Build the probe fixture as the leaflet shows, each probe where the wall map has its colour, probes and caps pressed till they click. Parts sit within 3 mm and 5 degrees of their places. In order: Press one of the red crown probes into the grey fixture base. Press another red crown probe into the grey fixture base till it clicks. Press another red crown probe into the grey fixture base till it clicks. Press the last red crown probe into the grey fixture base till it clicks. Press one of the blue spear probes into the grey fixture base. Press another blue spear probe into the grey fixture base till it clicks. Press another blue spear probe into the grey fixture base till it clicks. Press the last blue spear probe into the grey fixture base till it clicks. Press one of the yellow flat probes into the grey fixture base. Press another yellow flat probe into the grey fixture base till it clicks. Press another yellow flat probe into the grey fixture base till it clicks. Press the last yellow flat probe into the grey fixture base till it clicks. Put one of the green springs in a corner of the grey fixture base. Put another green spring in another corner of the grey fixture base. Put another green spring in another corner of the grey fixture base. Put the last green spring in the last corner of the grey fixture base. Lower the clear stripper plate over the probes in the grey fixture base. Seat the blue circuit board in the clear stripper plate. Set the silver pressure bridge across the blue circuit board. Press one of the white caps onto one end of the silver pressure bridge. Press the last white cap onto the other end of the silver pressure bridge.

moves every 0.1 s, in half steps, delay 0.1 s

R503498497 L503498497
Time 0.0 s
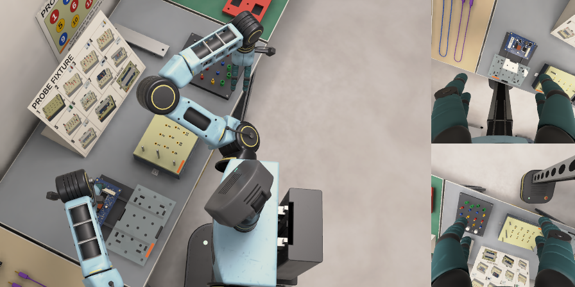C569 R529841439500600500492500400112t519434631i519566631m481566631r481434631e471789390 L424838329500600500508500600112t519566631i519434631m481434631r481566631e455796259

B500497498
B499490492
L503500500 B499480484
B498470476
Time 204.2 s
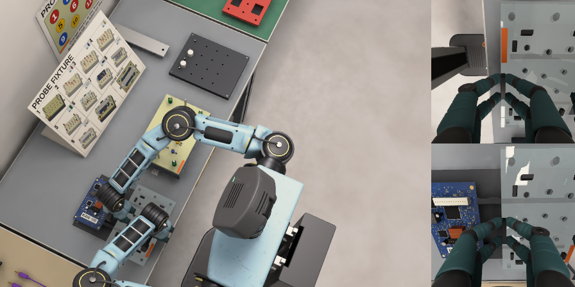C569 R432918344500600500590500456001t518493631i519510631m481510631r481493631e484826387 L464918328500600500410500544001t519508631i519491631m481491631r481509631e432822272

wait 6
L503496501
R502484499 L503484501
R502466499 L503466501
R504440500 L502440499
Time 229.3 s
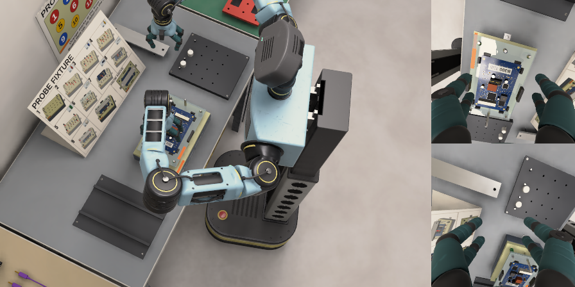C569 R468880488500600500600500491067t518459631i519541631m481541631r481459631e533811526 L466884404500600500402500521103t519560631i519440631m481440631r481560632e474808332

R495528519500454502500 L453488384500514500500
R490532524500452502500 L450486379500514500500
R486534527500452502500 L450486377500514500500
R481536532502452500500 L450486375498516500500e553512418
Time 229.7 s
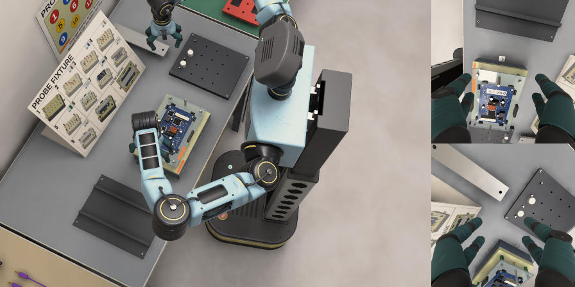C569 R466885492500600499598500518067t518459631i519541631m481541631r481459631e533814527 L458882385500600501404500528103t519560631i519440631m481440631r481560632e480810316

R476534535502452502500 L448486377498516500500e552512428
R470536536500450502500 L448486377498516500500e552512436
R466538538500450502500 L451486381498514500500
R459538542500452502500 L457486392498512500500
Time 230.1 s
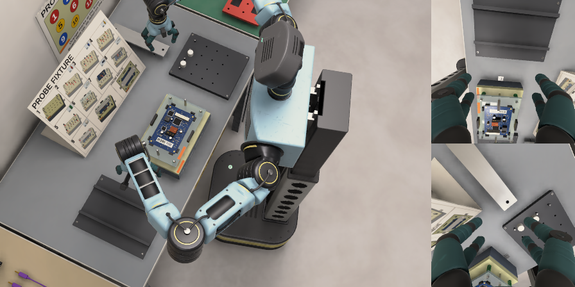C569 R462892498500600500589500545067t518459631i519541631m481541631r481459631e531816526 L449880365500600501407500537103t519560631i519440631m481440631r481560632e489812302

R455540544500452502500 L463488407498510502500
R449542547500452502500 L471492428498508502500
R444544548500452502500 L479494449498506502500
R438548552500452502500 L489496470498504500500
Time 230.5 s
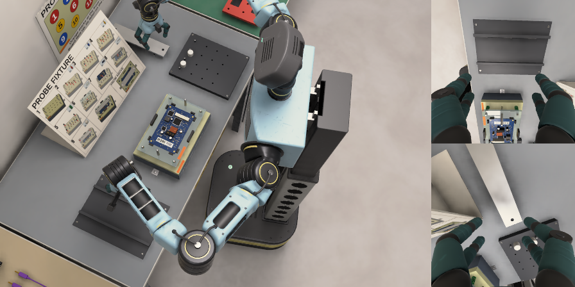C569 R454899505501600499573500568067t518459631i519541631m481541631r481459631e525819524 L443879350500600501409500542103t519560631i519440631m481440631r481560632e496815295

R434550552500452502500 L495496485
R438554550501456504500
R445554544501462504500
R461550531503474504500
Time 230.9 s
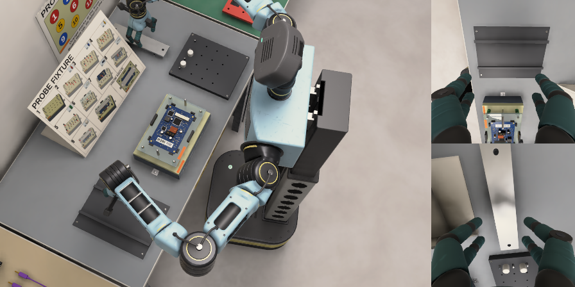C569 R443907514501600499553500585067t518459631i519541631m481541631r481459631e516825519 L441878347500600500410500544103t519560631i519440631m481440631r481560632e497816294

R477544518
R489528508502494502500
hold
hold
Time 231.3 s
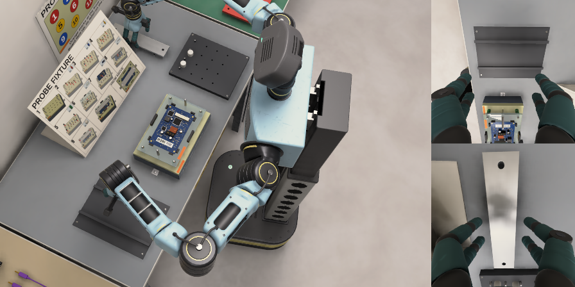C569 R439914517501600500545500589067t518459631i519541631m481541631r481459631e510831514 L441878347500600500410500544103t519560631i519440631m481440631r481560632e497816294

R502500500500500502500
hold
hold
hold
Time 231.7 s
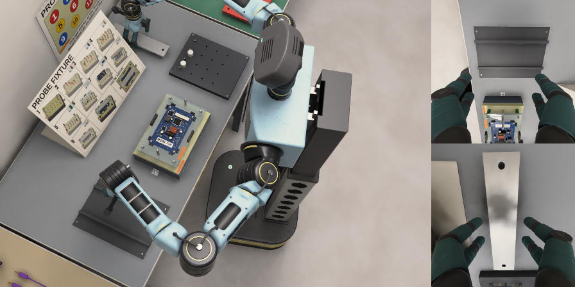C569 R439915517500600500545500590067t518459631i519541631m481541631r481459631e510831513 L441878347500600500410500544103t519560631i519440631m481440631r481560632e497816294

hold
hold
L502500502
hold
hold
L502498502
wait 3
R508508497500498500500
R513520492
R513528492e495506495
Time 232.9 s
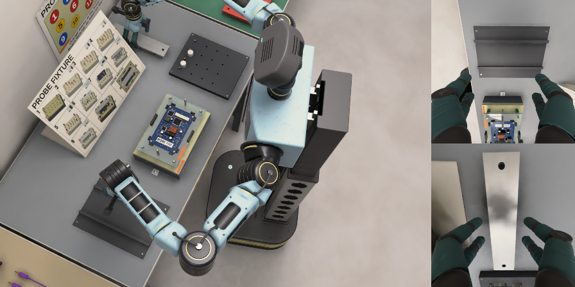C569 R439915517500600500544500590067t518459631i519541631m481541631r481459631e510831513 L441878348500600500410500544103t519560631i519440631m481440631r481560632e497816295

R509530494
R506520497
R504510499
hold
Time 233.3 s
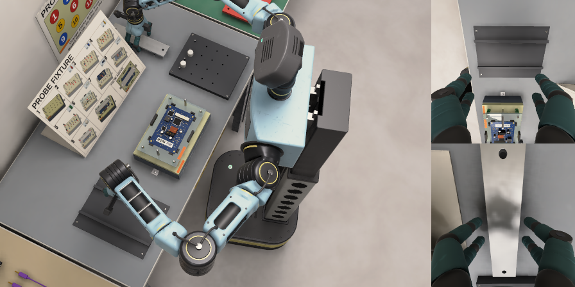C569 R440920516500600500544500590067t518459631i519541631m481541631r481459631e510833513 L441878348500600500410500544103t519560631i519440631m481440631r481560632e497816295

hold
hold
Rt500512500i500487500m500488500r500511500
hold
Rt500511500m500489500r500511500
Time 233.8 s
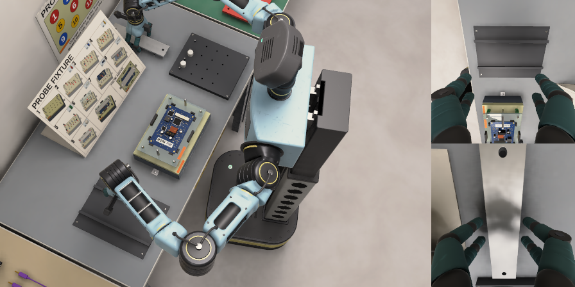C569 R440920516500600500544500590057t518464631i519537631m481537631r481463632e510833513 L441878348500600500410500544103t519560631i519440631m481440631r481560632e497816295

Rt500507499i500488498m500488498r500512498
Rt500517495i500472492m500472492r500527492
Rt500528490i500458482m500458482r500541482
R502488500t500525491i500461484m500461484r500538484
R504472499t500522493i500464486m500464486r500534487
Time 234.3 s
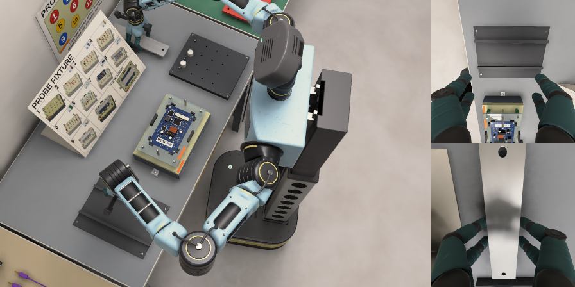C569 R440920516500600500544500590045t518470630i519531631m481531631r481470631e510833513 L441878348500600500410500544103t519560631i519440631m481440631r481560632e497816295

R513454494500508500500t500520494i500466488m500466488r500531489
R533440482500520500500t500519495i500468489m500468489r500530490
R552434471500532500500t500518495i500469489m500469489r500529490
R564434460500542500500i500469490m500469490r500528491
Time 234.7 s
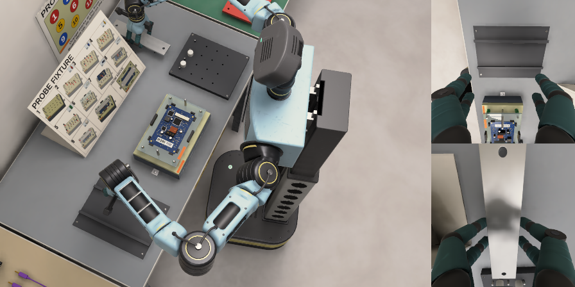C569 R443913514500600500550500587046t518470630i519531631m481531631r481470631e513829516 L441878348500600500410500544103t519560631i519440631m481440631r481560632e497816295

R566438450500546500500m500470490
R565444442500548498500
R562448434500550498500
R556450427498550498500
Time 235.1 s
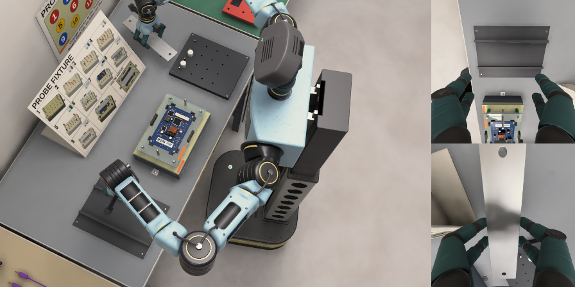C569 R453903506499600501570500571046t518470630i519531631m481532631r481470631e522821523 L441878348500600500410500544103t519560631i519440631m481440631r481560632e497816295

R555452421498550498500
R552454414498548498500
R549456406500548498500e501472496
R545458399500548498500e488470488
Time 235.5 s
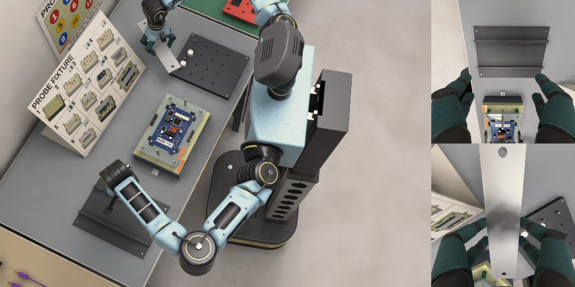C569 R462896493499600500588501548046t518470630i519531631m481532631r481470631e528818525 L441878348500600500410500544103t519560631i519440631m481440631r481560632e497816295

R542460391500550498500e476468480
R539462386500550498500
R535464378500550498500
R532466372498548498500
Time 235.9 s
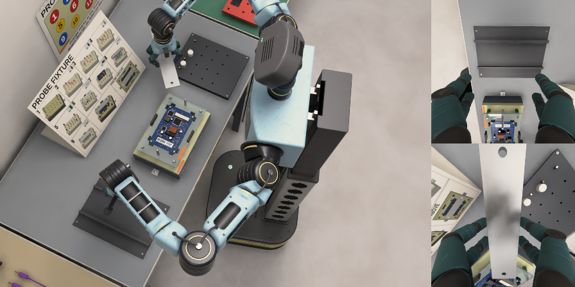C569 R468890475499600501598500522046t518470630i519531631m481532631r481470631e525812523 L441878348500600500410500544103t519560631i519440631m481440631r481560632e497816295

R527468367498548498500
R524472362498548498500e431466431
R520476360498546500500e426466415
R518480357498544500500
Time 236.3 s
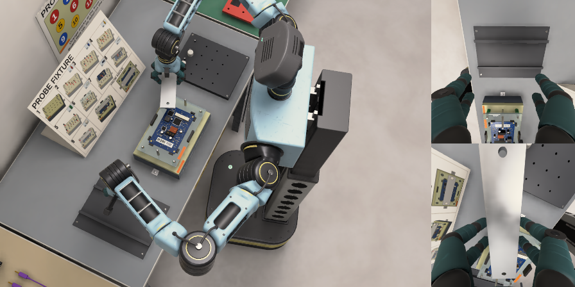C569 R472885453500600501600500494046t518470630i519531631m481532631r481470631e516807514 L441878348500600500410500544103t519560631i519440631m481440631r481560632e497816295

R516486357498542500500
R512492358498542498500
R511502366498538498500
R508514381498532500500
